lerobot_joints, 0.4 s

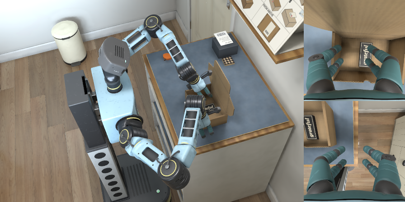R joints 135 66 -115 131 -77 86 -29, 392 -225 163, 21 0 -98, 0 -100 0, 40, tips 18 -28 131, 19 28 131, -19 28 131, -19 -28 131. L joints 113 21 -105 107 -97 77 1, 483 19 111, 42 2 -91, 6 -100 0, 58, tips 18 37 131, 19 -37 131, -19 -36 131, -19 36 131. Torso joints 623. Base. Camera 70 -973 1422, 9 61 -78, 96 -26 -10
{"right_j1.pos": 134.8, "right_j2.pos": 66.2, "right_j3.pos": -114.6, "right_j4.pos": 130.6, "right_j5.pos": -76.7, "right_j6.pos": 86.1, "right_j7.pos": -28.7, "right_grip.pos": 36, "right_thumb_x.pos": 18.3, "right_thumb_y.pos": -28.2, "right_thumb_z.pos": 131.2, "right_index_x.pos": 18.6, "right_index_y.pos": 27.9, "right_index_z.pos": 131.4, "right_middle_x.pos": -18.6, "right_middle_y.pos": 28.1, "right_middle_z.pos": 130.8, "right_ring_x.pos": -18.6, "right_ring_y.pos": -28.2, "right_ring_z.pos": 130.8, "left_j1.pos": 112.7, "left_j2.pos": 20.7, "left_j3.pos": -105.0, "left_j4.pos": 107.3, "left_j5.pos": -97.2, "left_j6.pos": 76.9, "left_j7.pos": 0.9, "left_grip.pos": 52, "left_thumb_x.pos": 18.4, "left_thumb_y.pos": 37.0, "left_thumb_z.pos": 131.0, "left_index_x.pos": 18.6, "left_index_y.pos": -37.0, "left_index_z.pos": 130.8, "left_middle_x.pos": -18.6, "left_middle_y.pos": -36.0, "left_middle_z.pos": 130.5, "left_ring_x.pos": -18.6, "left_ring_y.pos": 35.8, "left_ring_z.pos": 130.6, "t1.pos": 622.7, "forward.pos": 0.0, "left.pos": 0.0, "turn_left.pos": 0.0}

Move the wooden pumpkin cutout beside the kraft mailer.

{"right_j1.pos": 134.8, "right_j2.pos": 66.2, "right_j3.pos": -114.6, "right_j4.pos": 130.6, "right_j5.pos": -76.8, "right_j6.pos": 86.1, "right_j7.pos": -28.7, "right_grip.pos": 36, "right_thumb_x.pos": 18.3, "right_thumb_y.pos": -28.2, "right_thumb_z.pos": 131.3, "right_index_x.pos": 18.6, "right_index_y.pos": 27.8, "right_index_z.pos": 131.5, "right_middle_x.pos": -18.6, "right_middle_y.pos": 28.3, "right_middle_z.pos": 131.5, "right_ring_x.pos": -18.6, "right_ring_y.pos": -28.8, "right_ring_z.pos": 131.0, "left_j1.pos": 118.2, "left_j2.pos": 41.8, "left_j3.pos": -108.2, "left_j4.pos": 123.0, "left_j5.pos": -96.8, "left_j6.pos": 81.0, "left_j7.pos": 3.5, "left_grip.pos": 52, "left_thumb_x.pos": 18.4, "left_thumb_y.pos": 36.7, "left_thumb_z.pos": 131.0, "left_index_x.pos": 18.6, "left_index_y.pos": -37.3, "left_index_z.pos": 130.8, "left_middle_x.pos": -18.6, "left_middle_y.pos": -36.0, "left_middle_z.pos": 130.5, "left_ring_x.pos": -18.6, "left_ring_y.pos": 36.5, "left_ring_z.pos": 130.6, "t1.pos": 622.9, "forward.pos": 0.0, "left.pos": 0.0, "turn_left.pos": 0.0}
